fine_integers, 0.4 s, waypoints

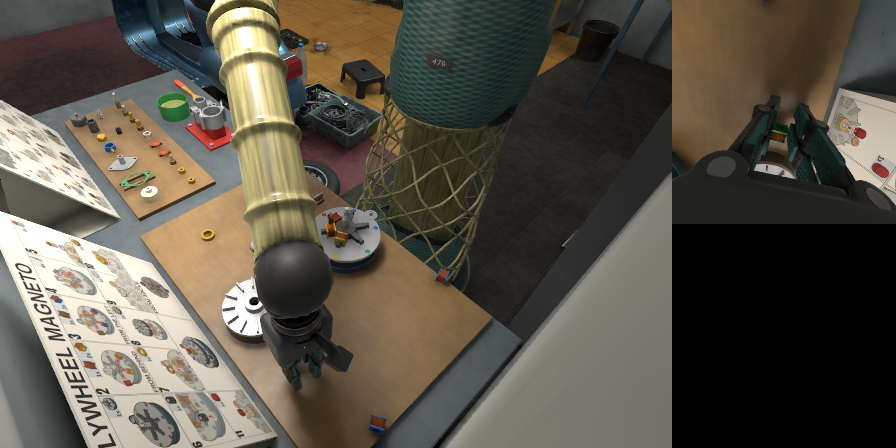R 914 57 61, 1 0 -100, 89 -46 1, 21. Base. Camera 1115 207 655, -60 -30 -74, -48 88 3
91353,5689,6093,26834,16268,145,2105,0,0,0

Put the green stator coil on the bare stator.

78371,6627,10605,26204,17240,58,23,15,1,1
